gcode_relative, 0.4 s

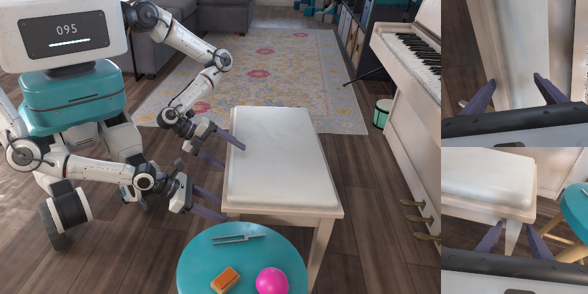R 476 250 391, 46 71 -54, 84 -54 1, 60. L 337 392 454, 52 65 -56, 35 43 83, 96. Camera 1058 -162 1106, -68 47 -56, 57 82 0

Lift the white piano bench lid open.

T1 G91 G1 X3.2 Y4.9 Z-2.1 A0.6 B-0.2 C0.0 S59.6
T2 G91 G1 X2.6 Y3.4 Z-2.7
